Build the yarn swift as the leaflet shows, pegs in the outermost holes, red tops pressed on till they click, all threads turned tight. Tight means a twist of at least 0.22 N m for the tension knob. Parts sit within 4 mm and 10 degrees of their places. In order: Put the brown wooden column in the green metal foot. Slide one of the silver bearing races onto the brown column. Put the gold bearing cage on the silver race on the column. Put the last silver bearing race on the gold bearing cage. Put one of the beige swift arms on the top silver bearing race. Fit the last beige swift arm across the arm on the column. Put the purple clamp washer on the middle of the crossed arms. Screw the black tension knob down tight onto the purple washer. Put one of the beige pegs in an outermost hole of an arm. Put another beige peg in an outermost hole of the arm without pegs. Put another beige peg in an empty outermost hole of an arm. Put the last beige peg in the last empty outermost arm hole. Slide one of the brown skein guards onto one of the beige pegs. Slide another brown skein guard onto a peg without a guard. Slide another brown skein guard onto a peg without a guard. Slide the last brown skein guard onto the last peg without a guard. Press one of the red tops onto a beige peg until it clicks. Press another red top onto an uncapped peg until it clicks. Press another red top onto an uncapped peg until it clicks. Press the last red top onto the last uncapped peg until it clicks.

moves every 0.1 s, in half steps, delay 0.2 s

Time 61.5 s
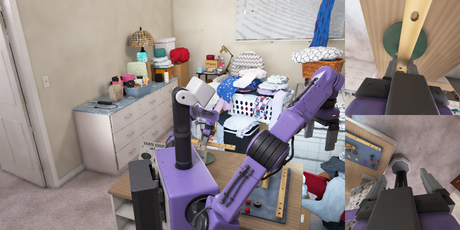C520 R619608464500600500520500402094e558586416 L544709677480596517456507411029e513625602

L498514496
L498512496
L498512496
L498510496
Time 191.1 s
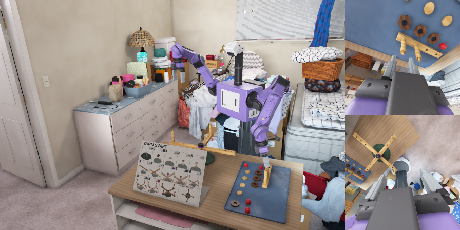C520 R505608729500600500448500586094e546586795 L623705591524597496517500599033e653604646

L500498500
L500502500
L501514501
L501526501
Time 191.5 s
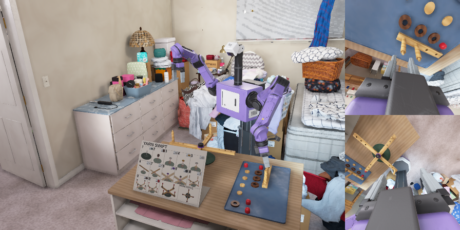C520 R505608729500600500449500586094e546586795 L623705591524597496517500599033e653604646

L501536501
L500540500
L499544501
L500542500
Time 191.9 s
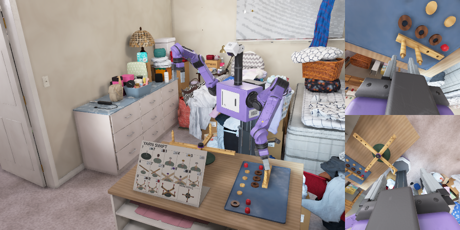C520 R505608729500600500448500586094e546586795 L623711591524597496517500599033e652606644

L500542500
L500540500e497524486
L500528500e499518489
L500514500
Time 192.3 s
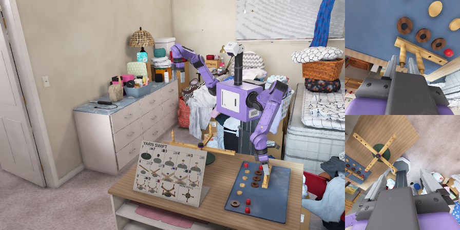C520 R505608729500600500448500586094e546586795 L623719591525597496517500599033e650610641

L500504500
hold
hold
L500500500500500500474
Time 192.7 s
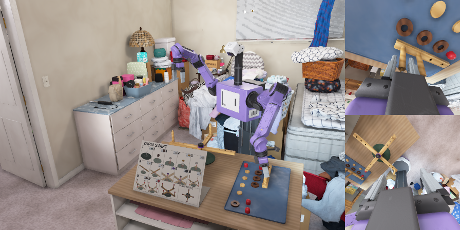C520 R505608729500600500448500586094e546586795 L623721591524597496517500599033e650611641

L500500500
hold
hold
hold
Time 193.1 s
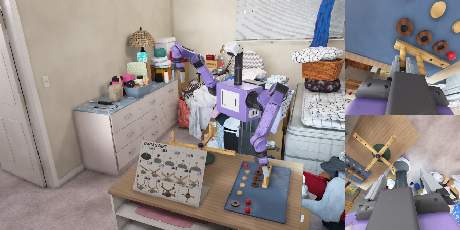C520 R505608729500600500449500586094e546586795 L623721591524597496517500599017e650611641

hold
L499474501
L496446502500502500500
L480416501500506500500
L459406503500512500500e503462527
L427418503500522500500e484476518
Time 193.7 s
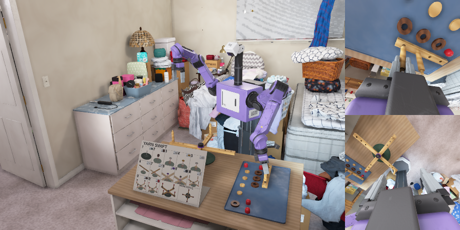C520 R505608729500600500448500586094e546586795 L622713591524597495519500598017e651607644

L400444506500532500500e462490506
L383470509500538500500e443502497
L376484514500540500500e437506494
L376488520500540500500e435510497
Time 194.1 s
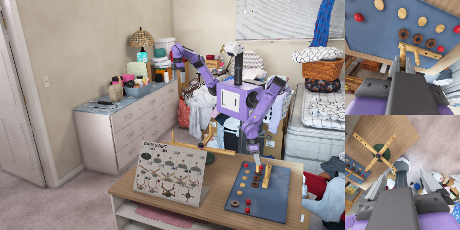C520 R505608729500600500449500586094e546586795 L605701592523597491536500593017e645604646

L375488524500540500500e433512499
L377488528499542501500e434510504
L377490534500542503500e434510507
L379490538500542503500e435512511
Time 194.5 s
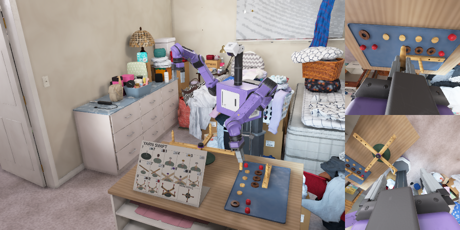C520 R505608729500600500448500586094e546586795 L579698597520597484562500578017e632606646

L380488542501540501500e434514513
L383488545499542501500e434514516
L385488549499542501500e436514520
L386488553499542501500e436518523
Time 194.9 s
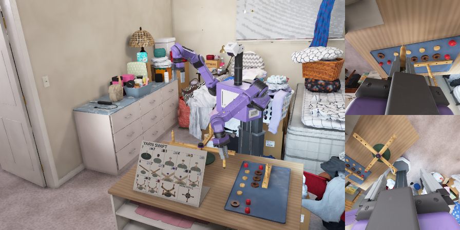C520 R505608729500600500448500586094e546586795 L559696604516597481579499562017e619608648

L388488557501540501500
L388490563501540501500
L391490566499540501500
L396492570499540501500
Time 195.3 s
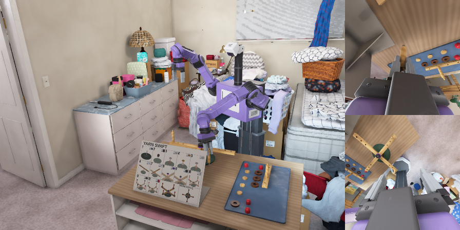C520 R505608729500600500449500586094e546586795 L538694615510597478592499538017e607612653

L400498571499540501500
L414510565500534500500
L432518554500528500500
L459516533500516503500
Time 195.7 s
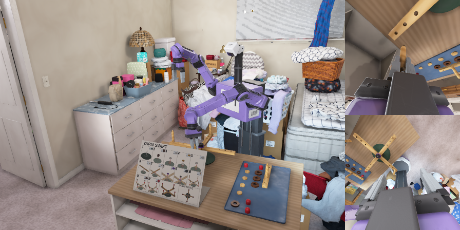C520 R505608729500600500449500586094e546586795 L517695630504597475599499512017e595617661

L482508514500508503500
hold
hold
hold
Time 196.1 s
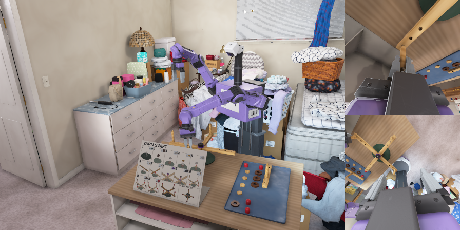C520 R505608729500600500448500586094e546586795 L514696633501597475600500506017e592620663

L500502494
L498506487
L499510489
L500512494
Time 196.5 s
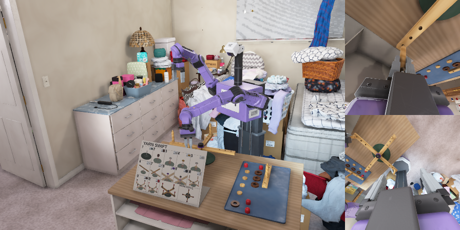C520 R505608729500600500449500586094e546586795 L513697631501597475600500506017e592620662

L500514500
L499514501
hold
hold
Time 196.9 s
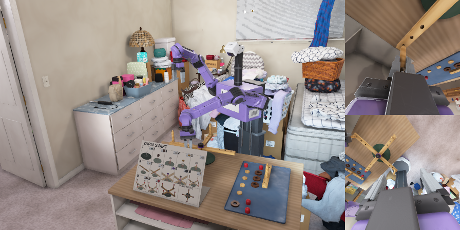C520 R505608729500600500449500586094e546586795 L513699631501597475600500507017e591622662

L501502499
hold
hold
L500508500
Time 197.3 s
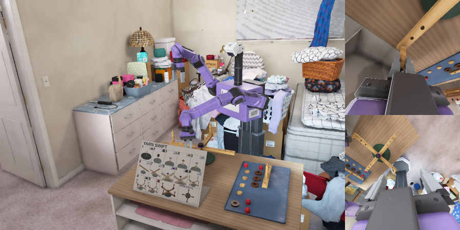C520 R505608729500600500449500586094e546586795 L513699631501597475600500507017e591622662

L500514500
L500518500
L500520500
L500522500
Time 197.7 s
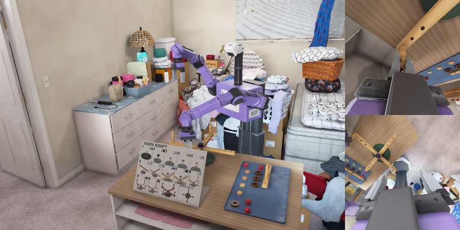C520 R505608730500600500449500586094e546586795 L513701631501597475600500507017e591622662

L501522499
L501520499
L501516499
hold
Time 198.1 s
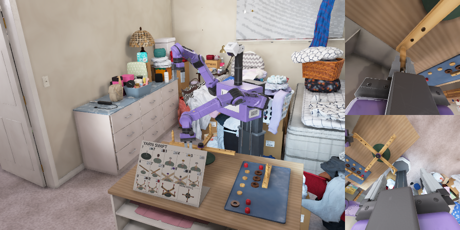C520 R505608730500600500448500586094e546586795 L514702631501597475600501507017e591623662

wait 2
L500508500
L500500500501500499510
L500498500
hold
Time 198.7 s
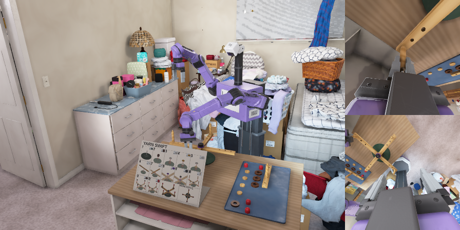C520 R505608730500600500449500586094e546586795 L514702631501597475600501507017e591623662

hold
L501494501
L501474499e507492495
L503448497500498500500e511480497
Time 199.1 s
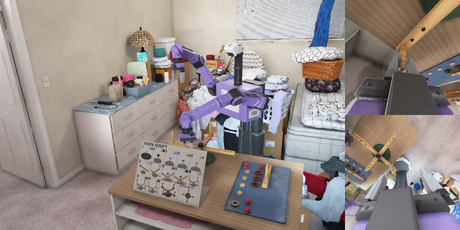C520 R505608729500600500449500586094e546586795 L514702631502597475600500507027e591623662

L511414497500494500500e520464496
L522396496500488500500e527450503
L545408492500478500500e538444497
L566436487500468500500
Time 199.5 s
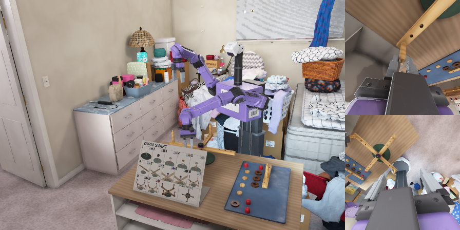C520 R505608729500600500448500586094e546586795 L515689631502597475599500510027e594617662

L578474482501460499500
L584502479501456499500
L585516478501456499500
L585520481501456499500
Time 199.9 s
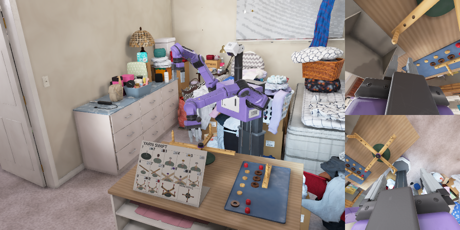C520 R505608729500600500448500586094e546586795 L529681628508597477594501533027e603607660

L586520483500456497500
L586520483499456499500
L584520482500456500500
L583520484500456500503
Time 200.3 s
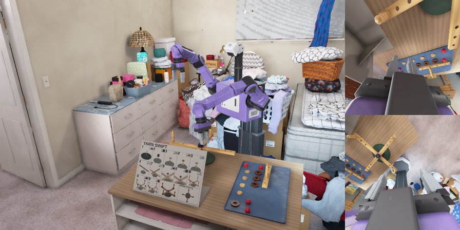C520 R505608729500600500448500586094e546586795 L542684624514597479583500555027e612602658

L583520484501456499500
L583518484501458499500
L581518482501458499500e543490488
L583518484500458500503
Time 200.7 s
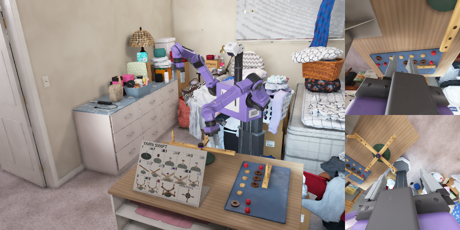C520 R505608729500600500448500586094e546586795 L558688621519597484564500577030e620598656

L584520482500456500500
L583520484500456500500
L581518482501458499500
L580518484500458497500
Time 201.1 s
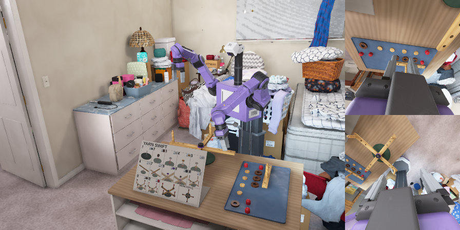C520 R505608729500600500448500586094e546586795 L574692617522597490540501592033e629596655

L580518484500458497500
L581520485500456500500
L581518485500456500500e541500494
L583520484500456500500
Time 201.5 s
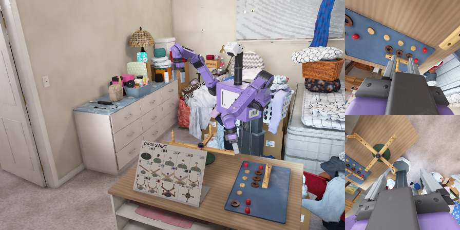C520 R505608729500600500448500586094e546586795 L589695614524597496513500599033e635595654

L581518482501458499500
L580518484501458499500
L580518484501458499500
L580520484499458499500
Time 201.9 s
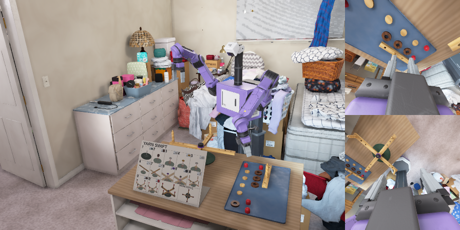C520 R505608729500600500449500586094e546586795 L605699611524597504485500599033e642595653

L580520484499458499500
L577518484499458499500e506498503
L569516484500462500500e492496503
L556512486500470500500e483496504
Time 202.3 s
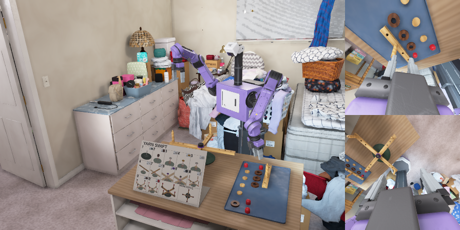C520 R505608729500600500449500586094e546586795 L620703608522597510458500591033e647595653

L534508493500482500500e487498502
L515504498e493500502
Le497500500
hold
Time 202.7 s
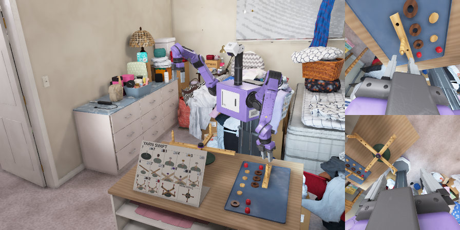C520 R505608729500600500448500586094e546586795 L629705605520597514443500582033e645595654

hold
L500512500
L500526500
L500538500
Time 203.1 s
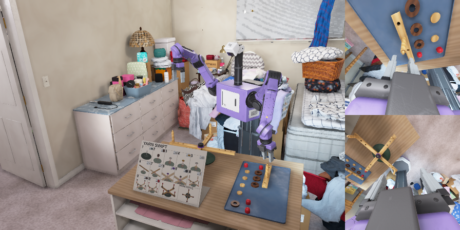C520 R505608729500600500448500586094e546586795 L629706605520597514443500582033e644595653

L500542500
L500544500
L500542500
L499542501
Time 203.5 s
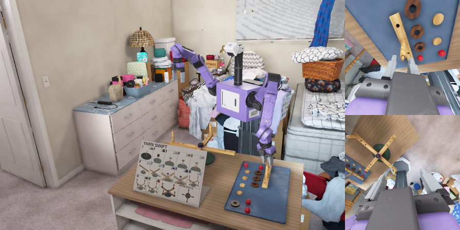C520 R505608729500600500448500586094e546586795 L629713605520597514443500582033e643599650

L499540501
L500528500
L500516500
hold
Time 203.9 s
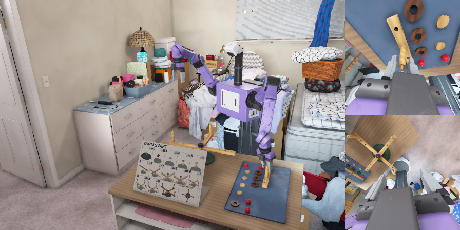C520 R505608729500600500449500586094e546586795 L629721605520597514443500582033e641603646

hold
hold
L500500500500500500474
hold
hold
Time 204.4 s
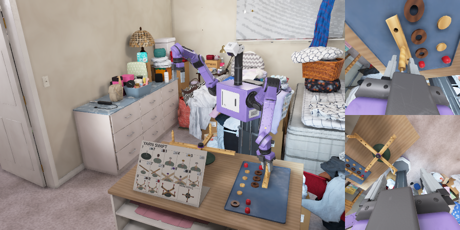C520 R505608729500600500449500586094e546586795 L629721605520597514443500582033e641603646

hold
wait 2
L500474500
L496448502
L483418509e510454539
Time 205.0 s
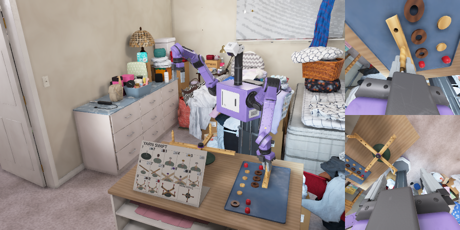C520 R505608729500600500449500586094e546586795 L629721605520597514443500582017e641603647

L467406521e505450548
L442416539e489454550
L420440555e472462545
L408460568e464470540
